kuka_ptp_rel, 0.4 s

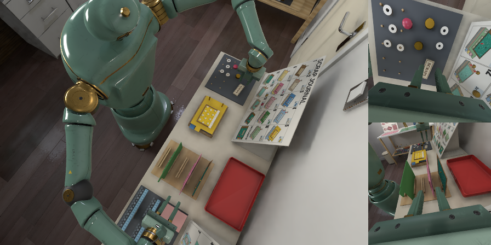R joints 82 62 -58 60 -84 118 49, 567 -384 131, 2 87 -50, 100 -1 4, 30. L joints 127 40 -123 88 -97 85 -75, 588 264 62, 0 0 -100, 100 -1 0, 28. Torso joints 187. Base. Camera 577 -313 920, -16 27 -95, 87 50 0

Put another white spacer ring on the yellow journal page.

R: PTP_REL {A1 0.13, A2 -0.30, A3 -0.22, A4 -0.50, A5 -0.19, A6 0.27, A7 -0.54}
L: PTP_REL {A1 -3.23, A2 2.81, A3 -1.06, A4 -7.02, A5 0.35, A6 -1.72, A7 -8.12}
